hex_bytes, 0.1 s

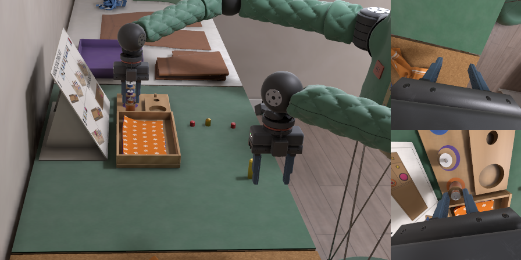R -161 824 1949, 0 100 0, 99 0 10, 31. L 211 710 1270, 0 100 0, 99 0 11, 59. Camera 891, 3 43 90, 100 -6 0

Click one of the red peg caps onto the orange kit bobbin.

7FF7FC7BA800800800B70800800800800800800767
